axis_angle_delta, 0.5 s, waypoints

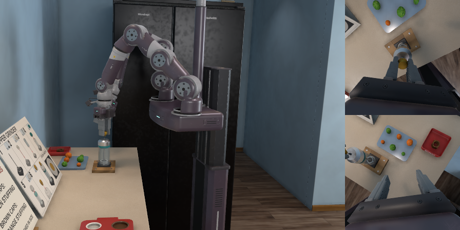R 367 -248 1063, 36 21 -91, 50 -86 0, 72. L 377 -50 1053, 0 0 -100, -80 -60 0, 25. Base. Camera 608 1653 1456, -31 -93 -18, -95 31 4

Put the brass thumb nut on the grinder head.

right position: 0.0 0.0 0.0
left position: 0.0 -0.1 -1.5; rotation: -0.02 0.00 -1.00 22.8; gripper: 1.3
base: 0.0 0.0 0.0
